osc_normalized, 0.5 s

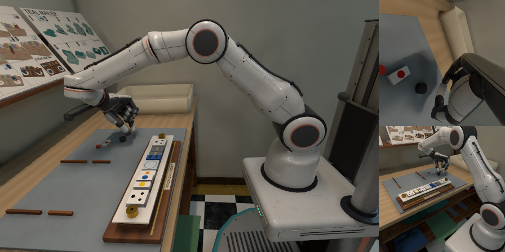R 623 -245 45, -49 -6 -87, 14 -99 -1, 20, tips 24 38 155, 24 95 156, 9 64 92, -14 60 82, -30 58 74. Base. Camera 371 519 429, 1 -90 -45, -100 2 -6

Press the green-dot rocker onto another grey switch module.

[-0.013, -0.001, -0.029, -0.074, 0.526, -0.001, 0.93, 0.000, 0.000, 0.000, 0.000, 0.000, 0.000, 0.000, 0.000, 0.000, 0.000, 0.000, 0.000, 0.000, 0.000, 0.000, 0.000, 0.000, 0.000]
